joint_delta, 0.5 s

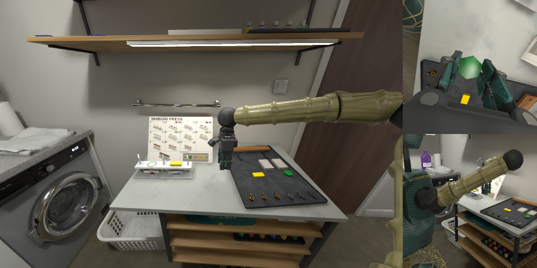R joints 137 47 51 116 -64 -77 -28, 642 -222 134, 0 -1 -100, 99 -12 0, 41. Torso joints 458. Base. Camera 141 -18 539, 89 -16 -43, -18 -98 0

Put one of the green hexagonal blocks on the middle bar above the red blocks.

R462345558387572512546495 B500500500
